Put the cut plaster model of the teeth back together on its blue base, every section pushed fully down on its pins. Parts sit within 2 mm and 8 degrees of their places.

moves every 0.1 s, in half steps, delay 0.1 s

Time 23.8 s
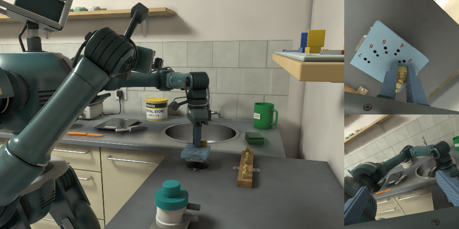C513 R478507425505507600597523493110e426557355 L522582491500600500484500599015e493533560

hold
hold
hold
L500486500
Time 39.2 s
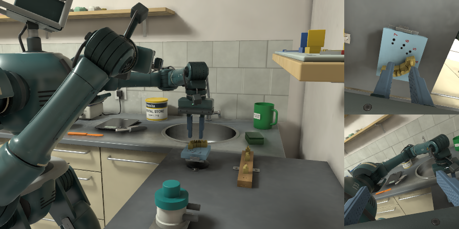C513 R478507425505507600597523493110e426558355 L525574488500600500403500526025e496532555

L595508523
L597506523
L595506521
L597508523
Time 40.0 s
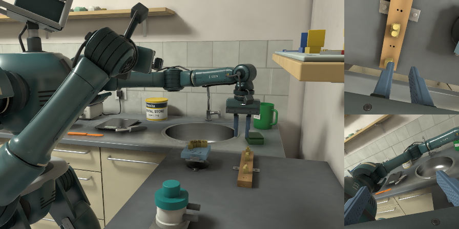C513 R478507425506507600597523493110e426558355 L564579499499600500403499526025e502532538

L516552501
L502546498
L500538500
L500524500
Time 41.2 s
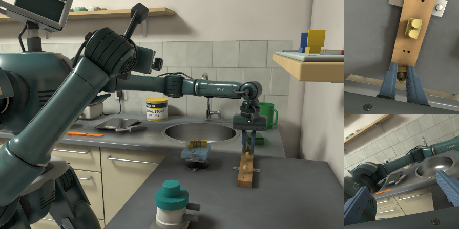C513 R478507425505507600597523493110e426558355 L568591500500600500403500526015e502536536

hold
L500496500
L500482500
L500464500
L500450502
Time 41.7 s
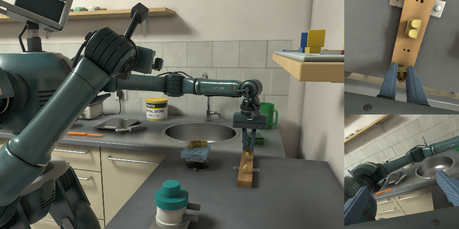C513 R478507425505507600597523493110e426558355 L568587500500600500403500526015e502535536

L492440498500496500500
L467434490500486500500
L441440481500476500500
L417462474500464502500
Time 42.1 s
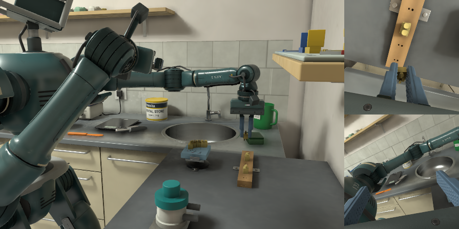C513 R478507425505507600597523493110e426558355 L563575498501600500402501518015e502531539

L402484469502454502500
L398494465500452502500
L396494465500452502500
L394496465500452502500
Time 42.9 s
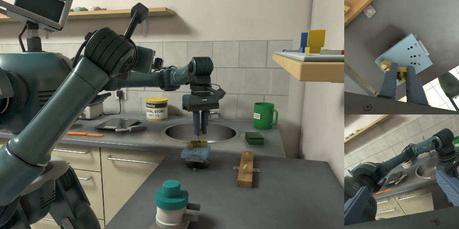C513 R478507425505507600597523493110e426558355 L521571482501600500412501452015e497532552

L480532493498492502500
L494538496
L498534498
L500518500
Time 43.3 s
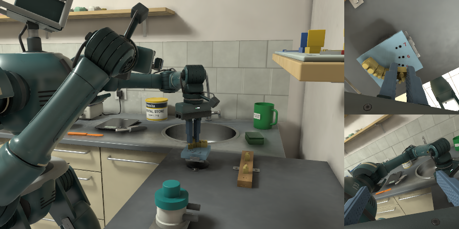C513 R478507425505507600597523493110e426558355 L518577481500600500414499449015e497534552

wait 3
L500500500
hold
L498504502
L498508502
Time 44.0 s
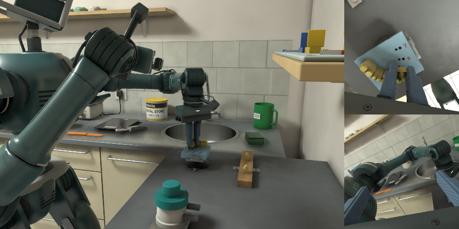C513 R478507425505507600597523493110e426558355 L518579482500600500414500449015e497535553

L500510500
L500512498
L500512498
L500510500
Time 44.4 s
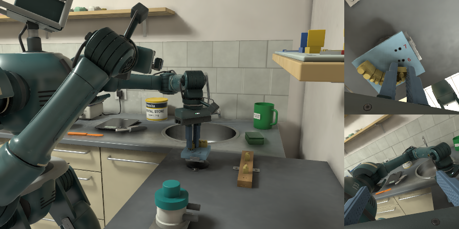C513 R478507425505507600597523493110e426558355 L518581482500600500414500449015e497536553

L500510500
L500512500
L500512500
L500516500
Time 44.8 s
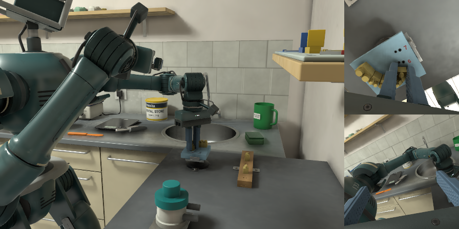C513 R478507425505507600597523493110e426557355 L518582482500600500414500449015e496537553

L500500500
hold
hold
hold
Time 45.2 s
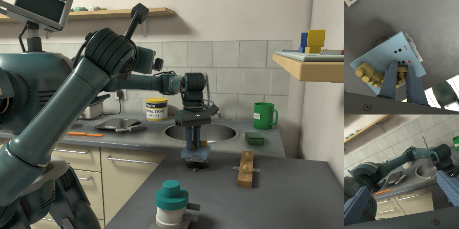C513 R478507425505507600597523493110e426558355 L518582482500600500414500449015e496537553

hold
hold
L500500500500500500510
hold
hold
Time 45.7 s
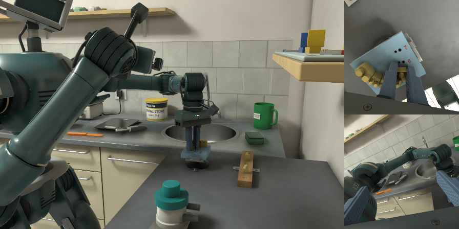C513 R478507425505507600597523493110e426558355 L518582482500600500414500449019e496537553

hold
L500492500
L500472500
L508458496500504498500
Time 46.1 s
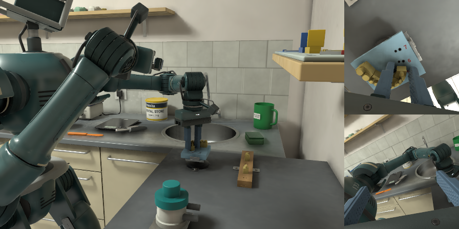C513 R478507425505507600597523493110e426558355 L518581482500600500414500449025e496536553

L523462485500512500500
L545474470500526500500
L566492455502540500500
L579504444500548500500
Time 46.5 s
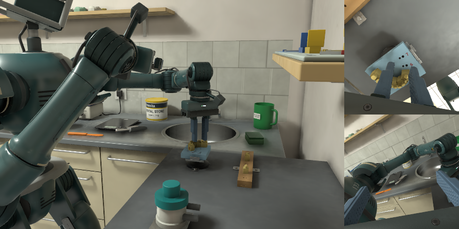C513 R478507425505507600597523493110e426558355 L527574476500600500406500466025e500533544

L585510440500552500500
L587510442500552498500
L585508442498552498500
L579516444498548498500
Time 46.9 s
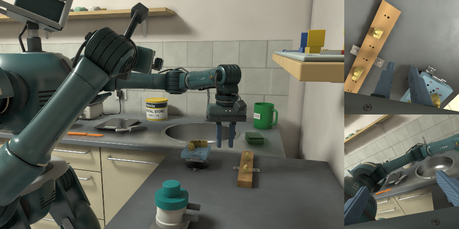C513 R478507425505507600597523493110e426558355 L544575465499600500400499500025e504532529

L564532455500540498500
L545546470500526498500
L521552487498512498500
L506550496
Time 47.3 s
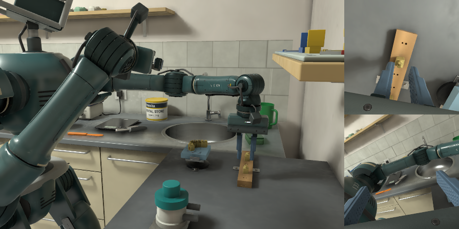C513 R478507425505507600597523493110e426557355 L556584457500600500403500526025e504533510

L500544500
L500532500
L500516500
hold
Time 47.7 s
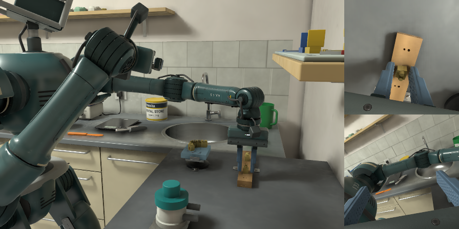C513 R478507425505507600597523493110e426558355 L556591457500600500403500526025e503536510

hold
L500498500500500500475
hold
L500500500
hold
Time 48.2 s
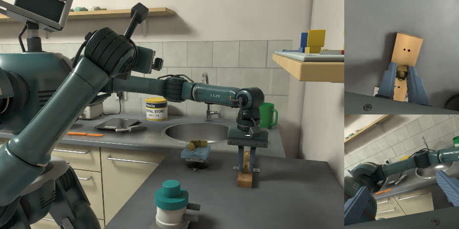C513 R478507425505507600597523493110e426558355 L556591457500600500403500526015e503536510

L500500500
L500488500
L500472500
L500456500
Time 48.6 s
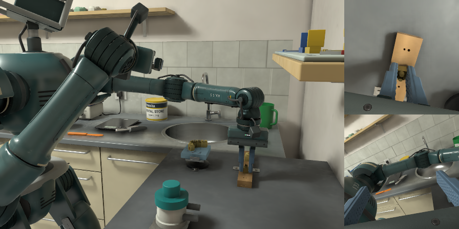C513 R478507425505507600597523493110e426558355 L556590457500600500403500526015e503536510

L498446502
L488438509502492500500
L473440519502480500500
L461456528500464500500
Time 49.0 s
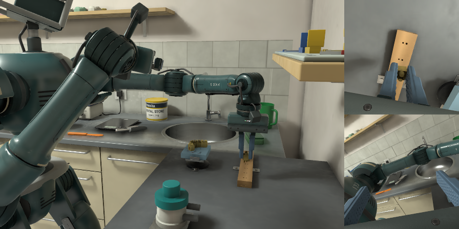C513 R478507425505507600597523493110e426558355 L554577458501600500402501521015e504529515

L452476534500450502500
L444490539500442502500
L440494541500440502500
L438494541500440502500
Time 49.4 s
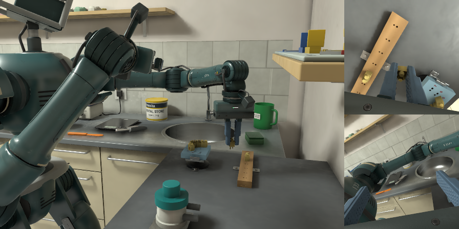C513 R478507425505507600597523493110e426558355 L543572465501600500401501483015e504531530

L438494541502440502500
L438494541500442502500
L440496541500444500500
L448500535502448502500
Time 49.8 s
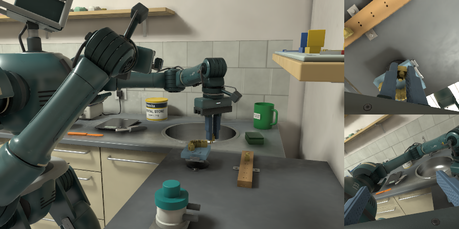C513 R478507425505507600597523493110e426558355 L529570474501600500418500442015e501532543

L459504526500456502500
L475516515500472502500
L486530509
L494536504500498500500
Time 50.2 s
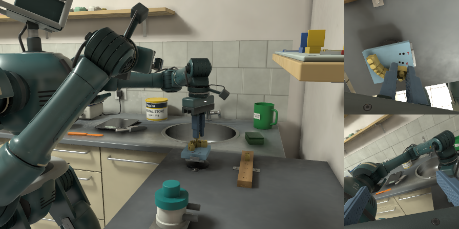C513 R478507425505507600597523493110e426558355 L521573479500600500437500423015e499534548

L498534500
L498522500
L500508500
hold
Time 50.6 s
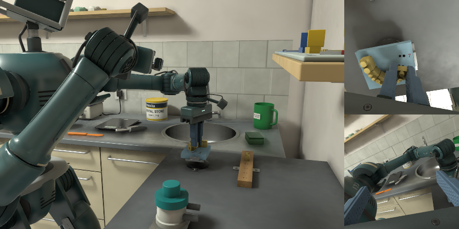C513 R478507425505507600597523493110e426558355 L521578479500600500437500422015e498536549

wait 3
L498500502
L498504502
L498510500
L500512500
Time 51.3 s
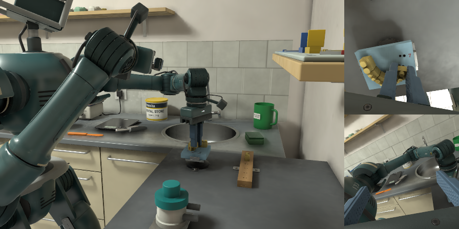C513 R478507425505507600597523493110e426558355 L521579479500600500437500422015e498536550

L500510500
L500510500
L500510500
L500512500
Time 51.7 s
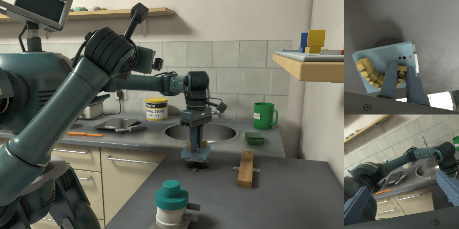C513 R478507425505507600597523493110e426558355 L521582479500600500437500422015e498537550

L500510500
L500514500
L500518500
L500500500
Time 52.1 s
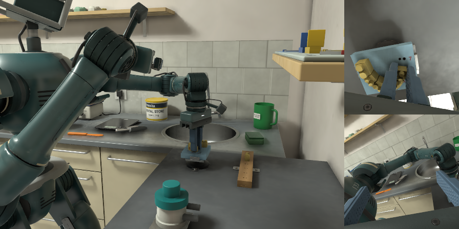C513 R478507425505507600597523493110e426558355 L521582479501600500437501422015e498538550

hold
hold
hold
hold
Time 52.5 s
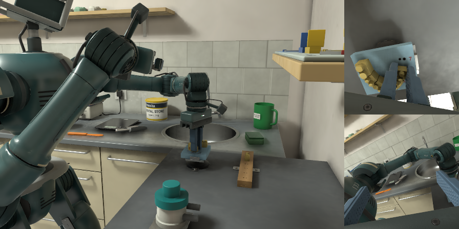C513 R478507425505507600597523493110e426558355 L521582479500600500437500422015e498538550

hold
L500500500500500500510
hold
hold
hold
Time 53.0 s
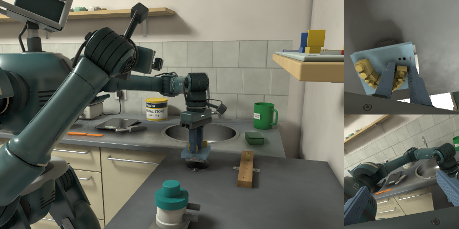C513 R478507425505507600597523493110e426558355 L521582479500600500437500422025e498538550

L500492500
L500470500
L506458502500504500500
L522462503500516500500
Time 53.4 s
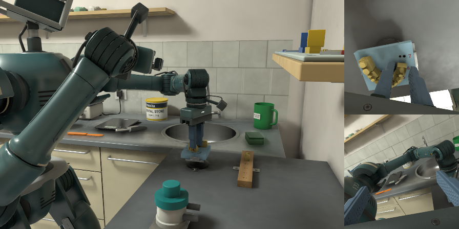C513 R478507425505507600597523493110e426558355 L521577479500600500436500423025e498535549

L542476504500532500500
L560492503500546500500
L572504505500556500500
L576506504500560500500
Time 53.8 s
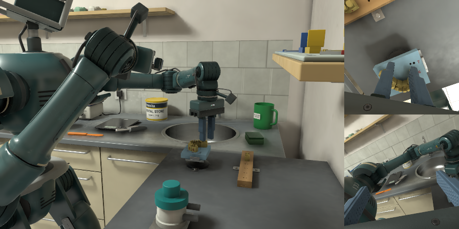C513 R478507425505507600597523493110e426558355 L533574481500600500415500448025e500534546

L578506504500560500500
L578506504500560498500
L576508506498560498500
L574508506498560498500
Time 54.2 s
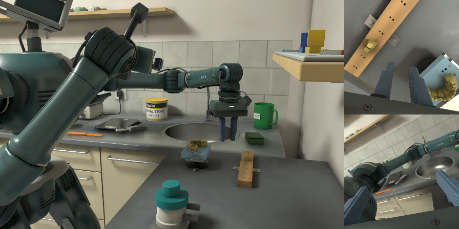C513 R478507425506507600597523493110e426558355 L550575482500600500400500490025e502532538

L570514505500556498500
L558528503500546498500
L542542502500532500500
L520552501
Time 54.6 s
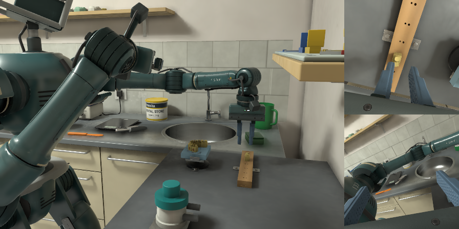C513 R478507425506507600597523493110e426558355 L563581484499600500403499524025e504533529

L504552498
L500544500500500498500
L500532500
hold
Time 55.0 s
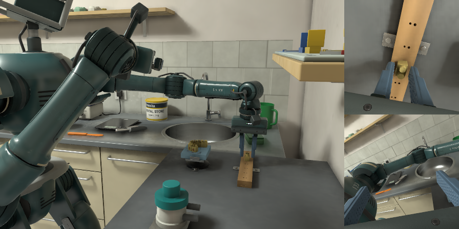C513 R478507425505507600597523493110e426558355 L564591484500600500403500526025e503537528

L500504500
hold
hold
L500500500500500500475
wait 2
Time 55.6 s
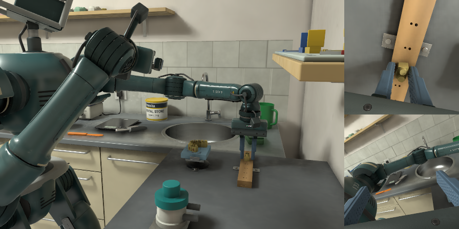C513 R478507425505507600597523493110e426558355 L564591484500600500403500526016e503537528

hold
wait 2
L500492500
L500478500
L500462500
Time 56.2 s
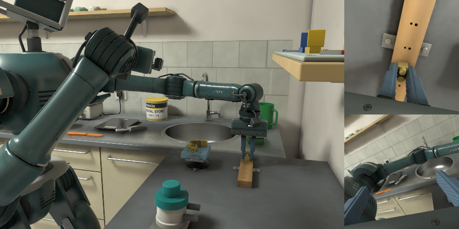C513 R478507425505507600597523493110e426558355 L564590484500600500403500526015e503536528

L500448500
L492440500500496500500
L478440499500484500500
L466450496500470500500
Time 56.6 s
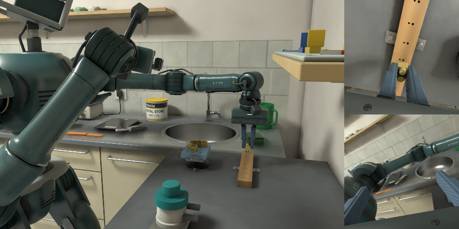C513 R478507425505507600597523493110e426558355 L562578484500600500403500523015e504531531

L458468494500454500500
L452486494502444502500
L448494494502440502500
L446494493500438502500
